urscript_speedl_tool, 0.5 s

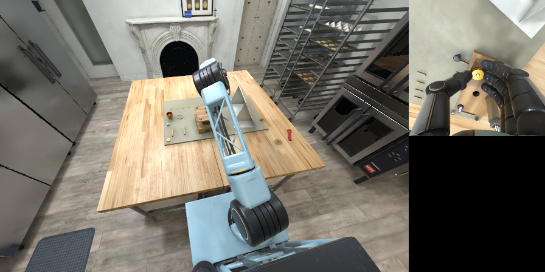R 73 700 942, 0 100 0, 55 0 -83, 23, tips 0 -22 176, 30 17 177, 0 24 179, -30 22 177. Base. Camera 1792, 0 77 64, 100 0 0

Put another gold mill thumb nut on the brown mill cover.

speedl(in_tool([0.000, 0.000, 0.000, 0.01, 0.01, -0.62]), a=5)
rq_move(208)
set_thumb([0.000, -0.010, 0.001])
set_index([0.000, 0.007, 0.000])
set_middle([0.000, 0.014, 0.003])
set_ring([0.000, 0.007, 0.000])
set_base([0.000, 0.000, 0.000])
